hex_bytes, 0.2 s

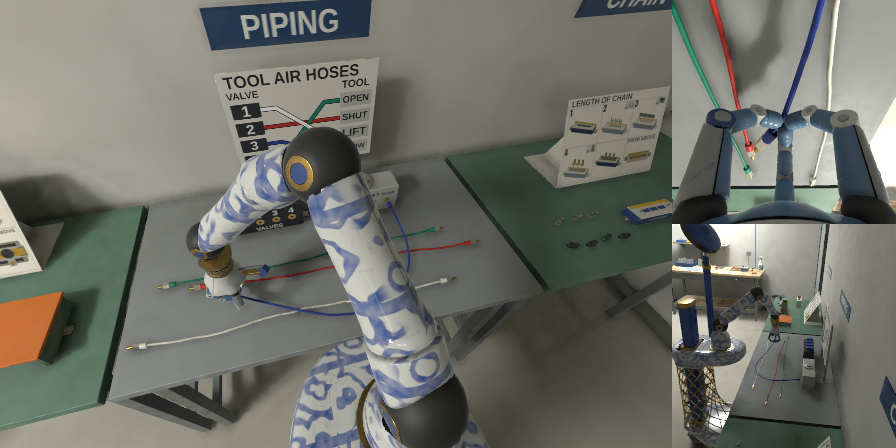R -260 710 353, -5 100 2, -35 0 -94, 3, tips 0 -11 133, 8 6 132, -6 5 132. Base. Camera 1605, 0 76 65, 100 0 0

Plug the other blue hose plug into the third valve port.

83F6298018287FFAA9F4B800800800800800800800800800800800800
